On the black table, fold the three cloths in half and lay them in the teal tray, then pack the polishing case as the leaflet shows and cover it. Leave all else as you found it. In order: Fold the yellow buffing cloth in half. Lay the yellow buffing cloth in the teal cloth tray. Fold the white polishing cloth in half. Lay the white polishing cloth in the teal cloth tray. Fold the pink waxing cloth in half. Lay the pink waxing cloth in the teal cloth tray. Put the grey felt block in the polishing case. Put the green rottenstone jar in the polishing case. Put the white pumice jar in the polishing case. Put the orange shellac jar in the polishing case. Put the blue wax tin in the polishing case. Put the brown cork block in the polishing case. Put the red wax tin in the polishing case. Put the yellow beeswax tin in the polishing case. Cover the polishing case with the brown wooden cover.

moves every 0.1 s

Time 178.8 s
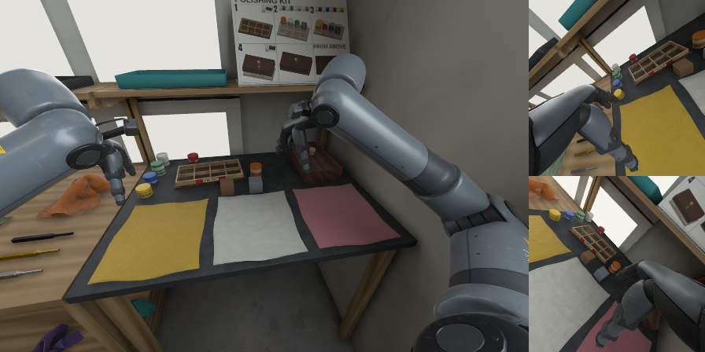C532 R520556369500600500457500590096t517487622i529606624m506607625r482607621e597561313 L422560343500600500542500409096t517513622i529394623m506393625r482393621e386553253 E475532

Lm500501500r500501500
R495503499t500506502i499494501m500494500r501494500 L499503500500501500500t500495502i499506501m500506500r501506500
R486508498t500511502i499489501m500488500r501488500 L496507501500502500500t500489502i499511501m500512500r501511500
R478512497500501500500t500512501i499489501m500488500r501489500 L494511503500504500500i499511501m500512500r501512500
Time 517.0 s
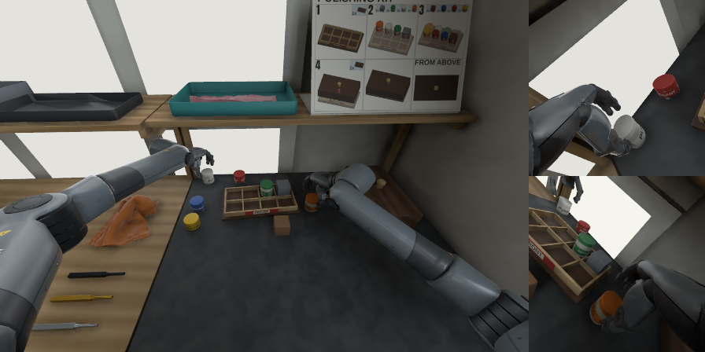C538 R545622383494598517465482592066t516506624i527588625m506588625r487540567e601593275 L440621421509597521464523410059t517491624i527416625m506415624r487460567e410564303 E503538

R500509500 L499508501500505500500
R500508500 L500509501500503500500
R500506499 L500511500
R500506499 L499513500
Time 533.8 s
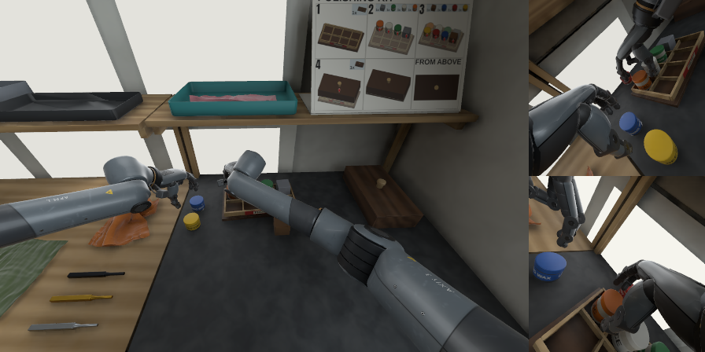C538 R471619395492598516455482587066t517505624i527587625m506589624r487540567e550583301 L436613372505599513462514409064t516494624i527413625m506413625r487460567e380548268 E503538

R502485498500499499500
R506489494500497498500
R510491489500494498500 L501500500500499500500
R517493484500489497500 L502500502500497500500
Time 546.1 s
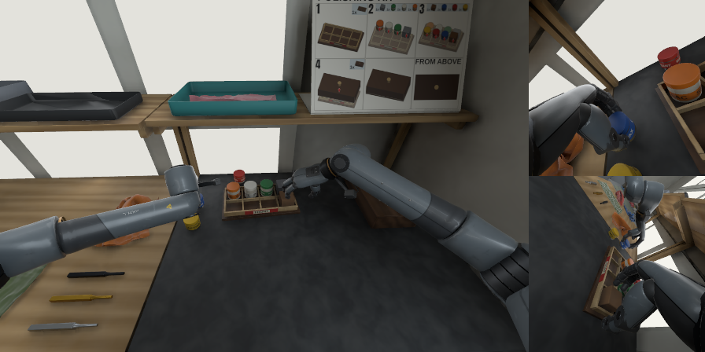C538 R532612374496595532401493508062t516507624i527586625m506586624r487540567e604575286 L441623380496599510538511408043t517483624i526425625m506423624r487458557e391568285 E503538

R517496490496512503500 L510487497500498500500
R516498492497512502500 L516488497500496500500
R515499493497512502500 L520490497500494500500
R513498493497512503500 L523492497500493500500
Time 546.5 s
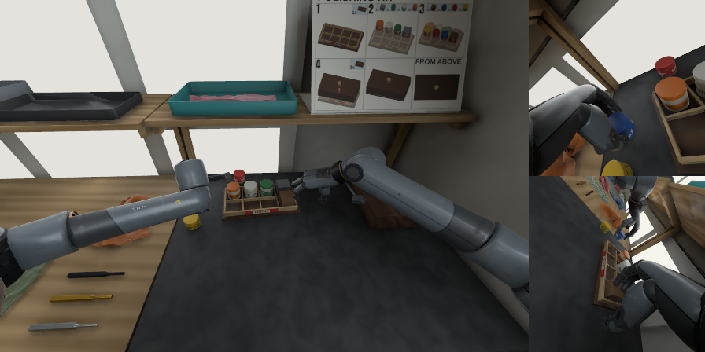C538 R539612371497596528404490526062t516507624i527586625m506586624r487540567e610575279 L448618379496599510544511411043t517483624i526425625m506423624r487458557e394568288 E503538

R513498493497513503500e512494487 L524494497500493500500
R513498494497513502500 L524497498500493500500
R513498494497513502500 L525498499500494500500
R513499494497513503500 L525499499499494501500e521503517
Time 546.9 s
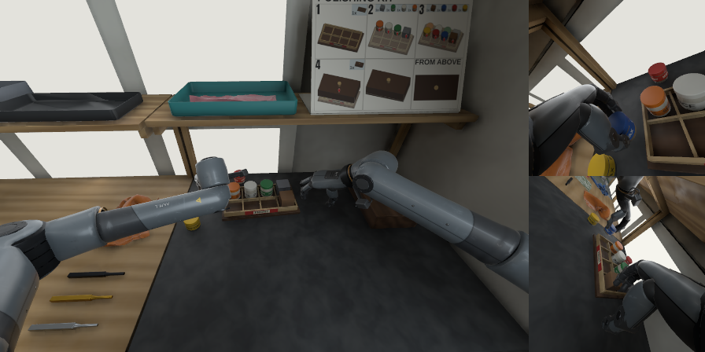C538 R544611368499597524411488545062t516507624i527586625m506586624r487540567e615573273 L459617378495599509553510416043t517483624i526425625m506423624r487458557e401571294 E503538

R513499494498513503500 L525499500500493501500
R513498494498513503500 L526499500500493500500
R513498495497514503500 L527499500500494500500
R512499496497514503500 L526499500500494500500
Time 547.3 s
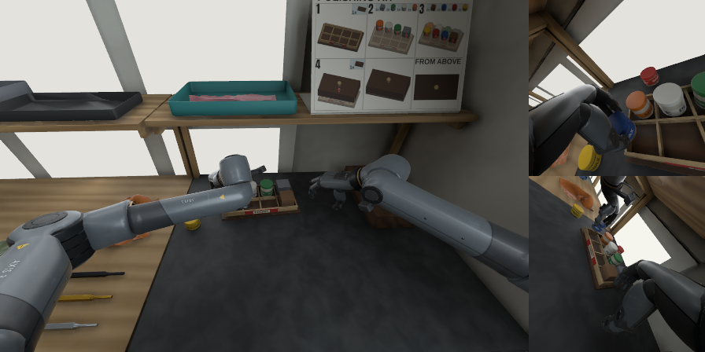C538 R550610366499598520423486562062t516507624i527586625m506586624r487540567e619572268 L470616378493599508561511421043t517483624i526425625m506423624r487458557e411573301 E503538

R512499496498514502500 L526500501500494500500
R513499496498515502500 L527499501500494500500
R513499495498515503500 L527499501500494500500e527500511
R513499495498515503500 L526500502500495500500
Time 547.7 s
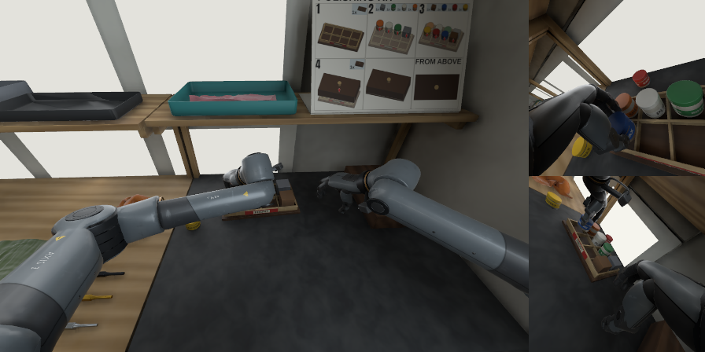C538 R555610364499598518439485578062t516507624i527586625m506586624r487540567e621572263 L481616379493599508568510427043t517483624i526425625m506423624r487458557e423575306 E503538

R513500496498515502500 L525500502500495500500
R514500497498515502500 L524500502500495500500
R515500496498515502500 L524500502501495500500
R515500496499515502500 L523500502501496500500
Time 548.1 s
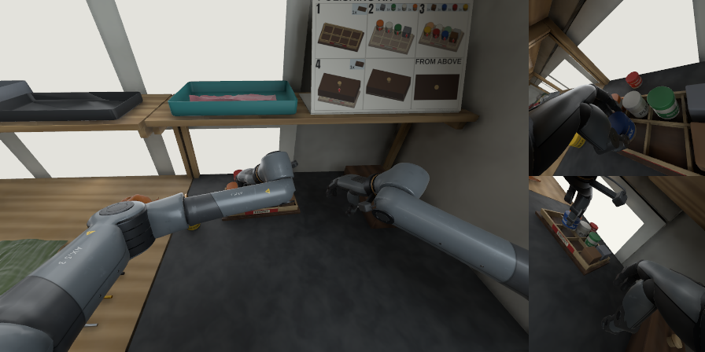C538 R562610362499599515459486590062t516507624i527586625m506586624r487540567e623573258 L492617380492599507573511433043t517483624i526425625m506423624r487458557e435575309 E503538

R515500496499515501500 L522501502500497500500
R515500496499515501500 L521502503500497500500
R515499497499516501500 L520502503500497500500
R515500497500516501500 L518502502500497500500
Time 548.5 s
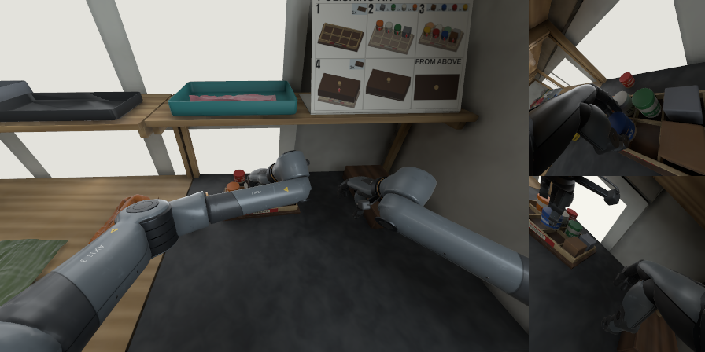C538 R569610361500599514482486597062t516507624i527586625m506586624r487540567e623574255 L500618381492599507576511436043t517483624i526425625m506423624r487458557e446575310 E503538

R515500497500515501500e502500494 L517501502501497499500e521495502
R515500497500515501500 L516501502501497499500
R516500497500515501500 L514501502500498500500
R515500497500515501500 L510501501500499500500
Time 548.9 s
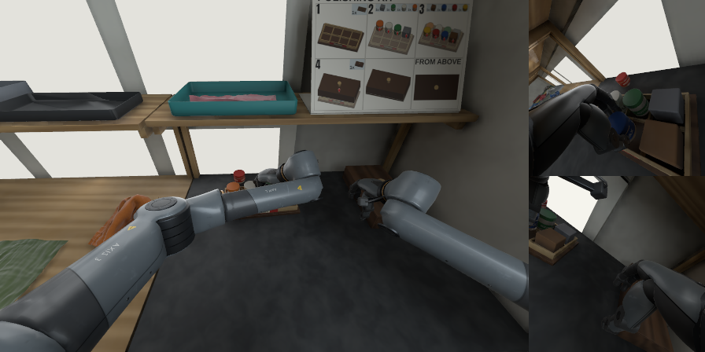C538 R575610359502599514505486599062t516507624i527586625m506586624r487540567e624575252 L507618382492599506578511439043t517483624i526425625m506423624r487458557e455573310 E503538

R515500498500515500500 L505500501
R514500498500515500500
R514500498500515500500
R515500499500515500500
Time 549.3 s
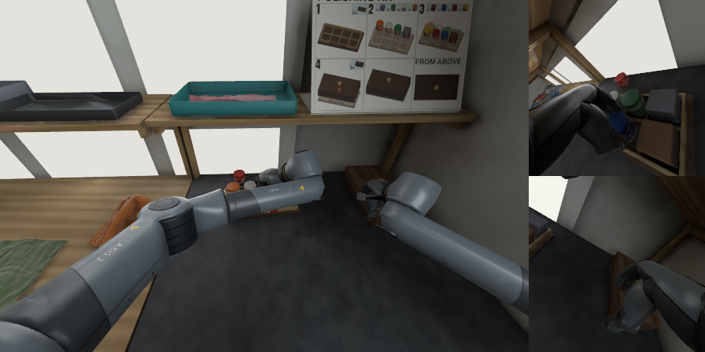C538 R582610359504599513527486595062t516507624i527586625m506586624r487540567e624577252 L508618382492599507579511439043t517483624i526425625m506423624r487458557e457573310 E503538

R515500500500515500500
R514500500500515500500
R513500500500514500500
R513500500500514500500
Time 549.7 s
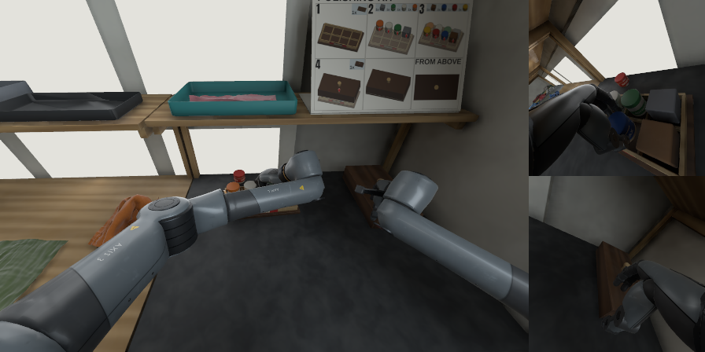C538 R588610359506599512547486587062t516507624i527586625m506586624r487540567e622579253 L508618382492599507579511439043t517483624i526425625m506423624r487458557e457573310 E503538

R513500500500514500500e498501506
R513500501499513500500
R513500501499513500500
R512500501500513500500
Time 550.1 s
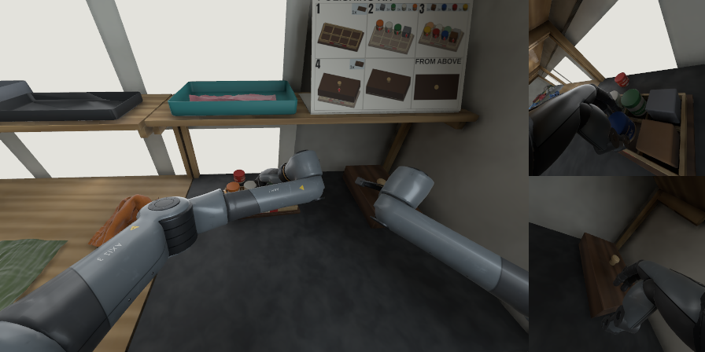C538 R594610359508599510564487576062t516507624i527586625m506586624r487540567e621580256 L508618382492599507579511439043t517483624i526425625m506423624r487458557e457573310 E503538

R511500500500513500500
R512501500500512500500
R511501501500512500500
R511501501500512500500
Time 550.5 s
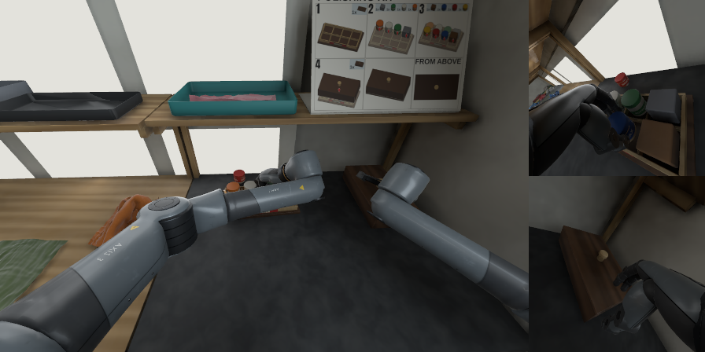C538 R599610359509599509577487563062t516507624i527586625m506586624r487540567e619582259 L508618382492599507579511439043t517483624i526425625m506423624r487458557e457573310 E503538

R511500501500511500500
R511501501499511500500
R510500502500511500500
R509501502500510500500
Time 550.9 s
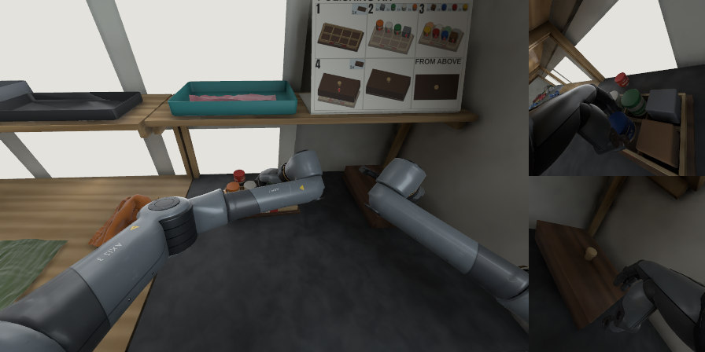C538 R603611360510599507586488549062t516507624i527586625m506586624r487540567e617583262 L508618382492599507579511439043t517483624i526425625m506423624r487458557e457573310 E503538

R509501501500509500500
R509500501500509500500
R508500501500509500500
R507501501499509499500
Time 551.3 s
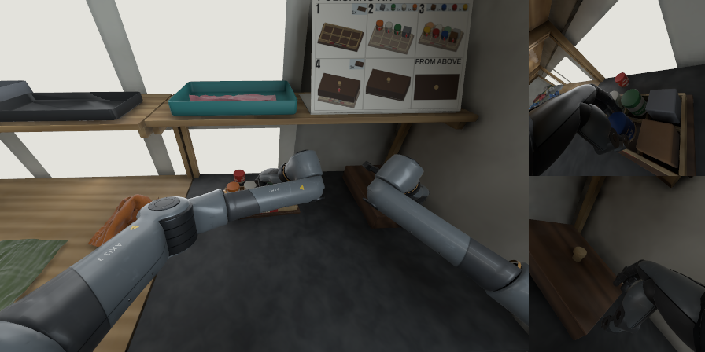C538 R607611360511599505592488537062t516507624i527586625m506586624r487540567e615584265 L508618382492599507579511439043t517483624i526425625m506423624r487458557e457573310 E503538

R507501502499508499500e497498507
R505500502500505500500
R503500500500502500500
hold
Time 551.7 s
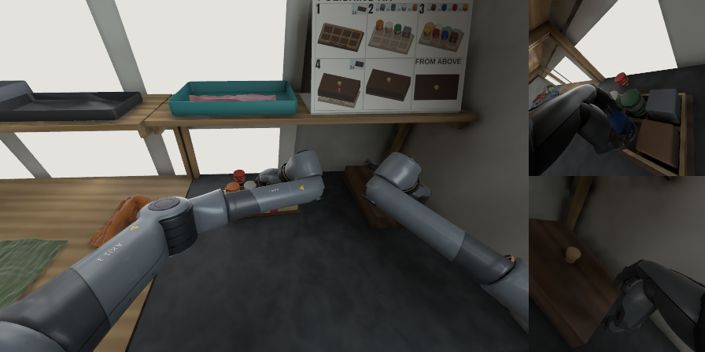C538 R609612361511599504594488531062t516507624i527586625m506586624r487540567e614584267 L508618382492599507579511439043t517483624i526425625m506423624r487458557e457573310 E503538

hold
hold
L500501499
L500503499
L499504499
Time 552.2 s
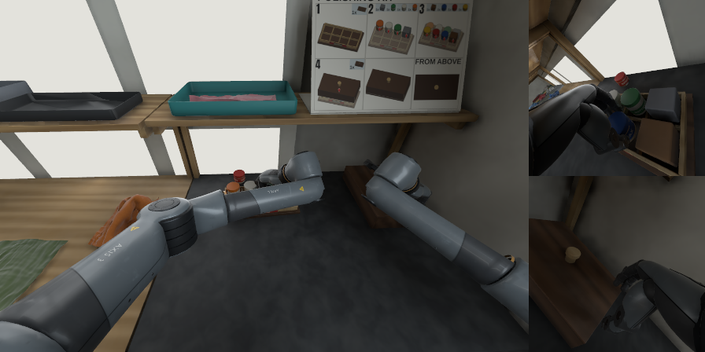C538 R609612361511599504594488531062t516507624i527586625m506586624r487540567e614584267 L508619382492599507579511439043t517483624i526425625m506423624r487458557e457573310 E503538

L499505499
L499505499
L499505499
L500504499
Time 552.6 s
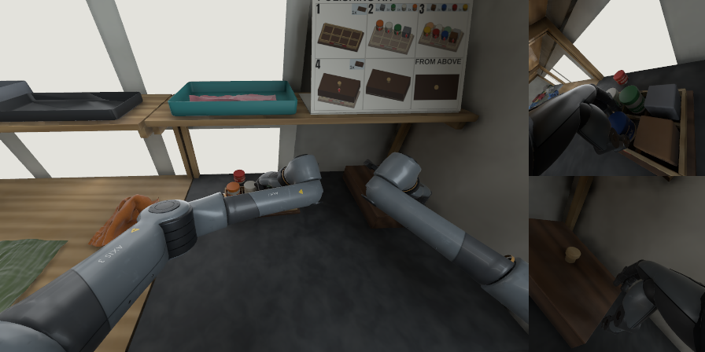C538 R609612361511599504594488531062t516507624i527586625m506586624r487540567e614584267 L507622382492599507579511439043t517483624i526425625m506423624r487458557e456574310 E503538

L500504500
L500504500
L500505500
L500505500
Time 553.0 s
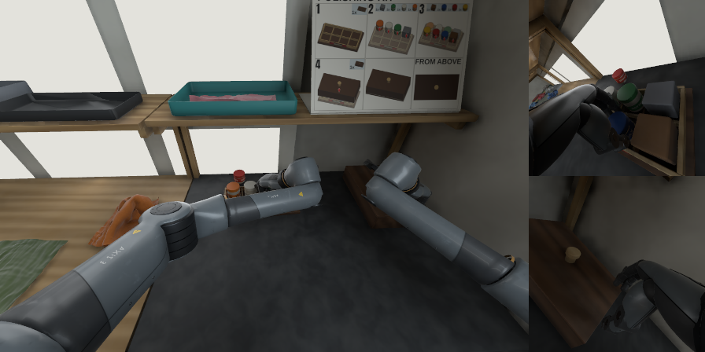C538 R609612361511599504594488531062t516507624i527586625m506586624r487540567e614584267 L507624382492599507579511439043t517483624i526425625m506423624r487458557e457575309 E503538

L500505500
L500504500
L499504499
L499503499
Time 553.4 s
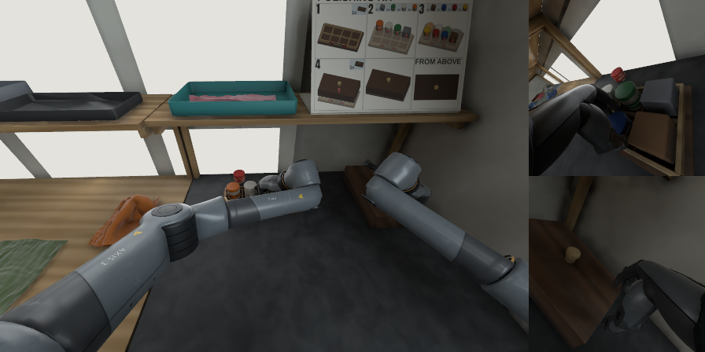C538 R609612361511599504594488531062t516507624i527586625m506586624r487540567e614584267 L507625382492599507579511439042t517483624i526425625m506423624r487458557e457576309 E503538

hold
L500500500
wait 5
Lt501492499i500506499m500503500
L499500500t500499500i500501500m500501500
Lt500501500i500499500m500499500
Lt500501500i500498500m500498500
